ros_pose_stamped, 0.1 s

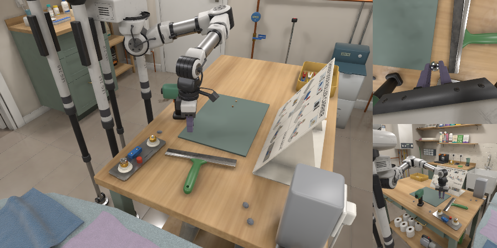R 601 -207 83, 1 0 -100, 40 -92 0, 21. Base. Camera 965 -861 628, -41 70 -58, 88 48 -3
pose: {position: {x: 0.6010, y: -0.2067, z: 0.0829}, orientation: {x: 0.979, y: 0.205, z: 0.003, w: 0.001}}
gripper: {position: 0.0206}
base: {forward: 0.0000, left: 0.0000, turn_left: 0.000}

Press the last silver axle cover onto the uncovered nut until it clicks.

pose: {position: {x: 0.5545, y: -0.2364, z: 0.0829}, orientation: {x: 0.979, y: 0.205, z: 0.002, w: 0.002}}
gripper: {position: 0.0000}
base: {forward: 0.0001, left: -0.0001, turn_left: 0.000}
